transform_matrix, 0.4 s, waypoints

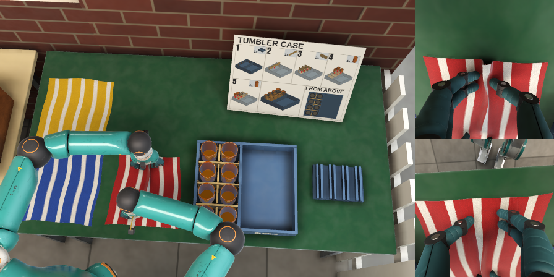R 374 9 17, -1 1 -100, -35 93 2, 41, tips 0 -28 145, 12 29 147, -12 31 147. L 538 64 16, -1 3 -100, 35 -94 -3, 17, tips 0 17 144, 12 -17 145, -12 -18 145. Base. Camera 246 -309 1461, 30 15 -94, 41 -91 -1
right matrix: -0.935 -0.354 -0.008 0.374 -0.355 0.935 0.015 0.009 0.002 0.016 -1.000 0.017; gripper: 0.041; thumb: 0.000 -0.028 0.145; index: 0.012 0.029 0.147; middle: -0.012 0.031 0.147
left matrix: 0.936 0.352 -0.006 0.538 0.352 -0.935 0.028 0.064 0.004 -0.028 -1.000 0.016; gripper: 0.017; thumb: 0.000 0.017 0.144; index: 0.012 -0.017 0.145; middle: -0.012 -0.018 0.145
base: 0.000 0.000 0.000

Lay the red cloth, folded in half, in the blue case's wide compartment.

right matrix: -0.935 -0.354 -0.010 0.376 -0.354 0.935 0.014 0.004 0.005 0.016 -1.000 0.019; gripper: 0.054; thumb: 0.000 -0.035 0.146; index: 0.012 0.034 0.146; middle: -0.012 0.034 0.147
left matrix: 0.936 0.353 -0.006 0.538 0.353 -0.935 0.027 0.064 0.004 -0.027 -1.000 0.015; gripper: 0.020; thumb: 0.000 0.019 0.145; index: 0.012 -0.017 0.146; middle: -0.012 -0.018 0.146
